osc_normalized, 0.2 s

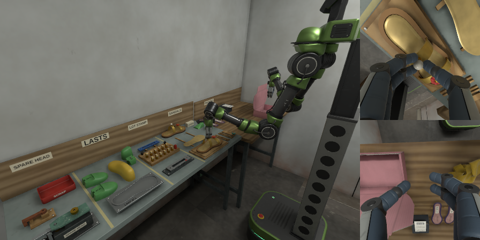R 429 -476 1072, 0 0 -100, -7 100 0, 32, tips 0 -25 145, 12 24 147, -12 24 147. L 531 364 925, 2 -1 -100, 71 -70 2, 7, tips 0 13 145, 12 -12 146, -12 -11 146. Base. Camera -136 1294 1504, 66 -65 -37, -71 -71 -2

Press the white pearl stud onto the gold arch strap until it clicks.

[0.000, 0.000, 0.000, 0.000, 0.000, 0.000, 0.49, 0.000, 0.000, 0.000, 0.000, 0.000, 0.000, 0.000, 0.000, 0.000, 0.000, 0.000, 0.000, 0.000, 0.000, 0.000, 0.89, 0.000, 0.032, 0.007, 0.000, -0.025, 0.006, 0.000, -0.025, 0.006, 0.000, 0.000, 0.000]
